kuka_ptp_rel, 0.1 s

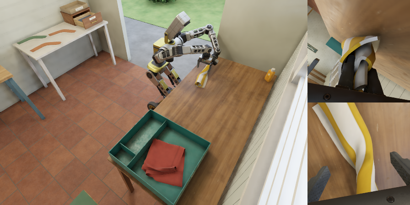R joints 128 11 -118 85 -50 78 149, 443 -24 122, 0 0 -100, -100 -1 0, 106. L joints 110 52 -128 102 -2 42 107, 443 90 59, 1 -91 -41, 89 19 -42, 15. Torso joints 232. Base. Camera 944 -1368 1180, -44 51 -74, 79 61 -5

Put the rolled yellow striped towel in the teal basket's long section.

R: PTP_REL {A1 0.01, A2 0.05, A3 0.00, A4 0.02, A5 0.00, A6 0.00, A7 -0.02}
L: PTP_REL {A1 0.53, A2 -0.37, A3 -0.85, A4 -0.04, A5 0.96, A6 -0.28, A7 3.02}
L: GRIP(12.1)
